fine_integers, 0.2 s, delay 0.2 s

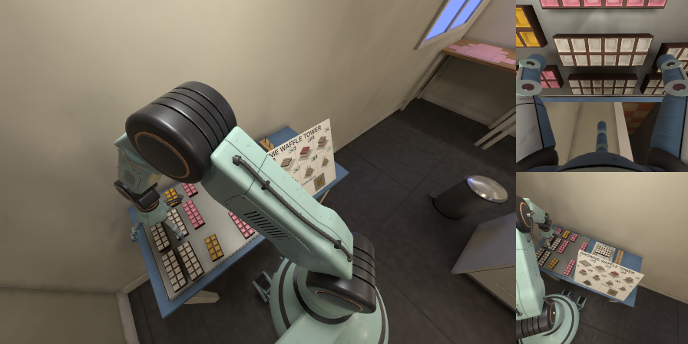R 429 324 59, 0 18 -98, -87 49 9, 142, tips 0 -89 143, 76 44 143, -77 44 143. Base. Camera 32 166 700, 48 -36 -80, -60 -80 0
42885,32351,5870,-15272,26360,2366,14210,0,-8874,14277,7636,4407,14308,-7667,4403,14303,0,0,0

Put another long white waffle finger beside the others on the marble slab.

42830,32330,5480,-15253,26350,2392,14210,0,-8907,14214,7606,4359,14346,-7689,4400,14259,-9,5,1
